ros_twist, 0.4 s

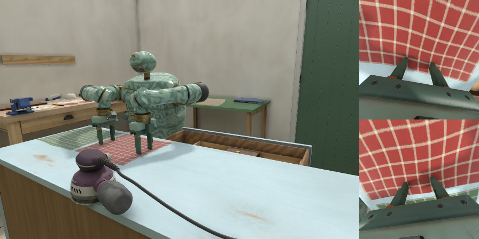R 580 49 148, 0 0 -100, 99 -14 0, 58. L 617 287 148, 0 -1 -100, -99 16 0, 56. Base. Camera 1395 838 486, -87 -43 -22, -44 90 -2

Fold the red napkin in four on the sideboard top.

right_twist: {linear: {x: -0.001, y: 0.000, z: 0.010}, angular: {x: 0.01, y: 0.00, z: 0.00}}
right_gripper: {position: 0.048}
left_twist: {linear: {x: 0.001, y: 0.000, z: 0.012}, angular: {x: 0.01, y: -0.01, z: 0.00}}
left_gripper: {position: 0.045}
cmd_vel: {linear: {x: 0.000, y: 0.000}, angular: {z: 0.000}}
